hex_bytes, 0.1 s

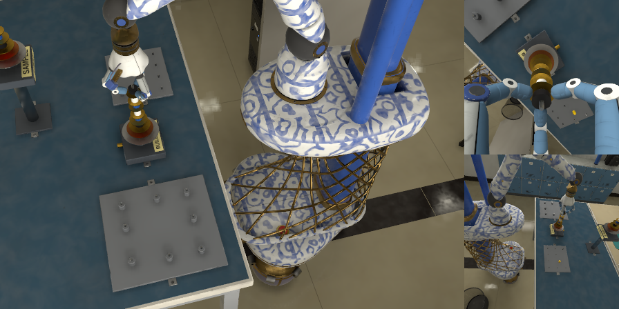R -214 1010 899, -1 100 0, -67 0 74, 28, tips 0 -22 131, 19 11 132, -19 9 132. Base. Camera 2028, 3 82 58, 100 -3 0

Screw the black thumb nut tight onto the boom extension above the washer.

8008008008018035AECB8800800800800800800800800800800800800
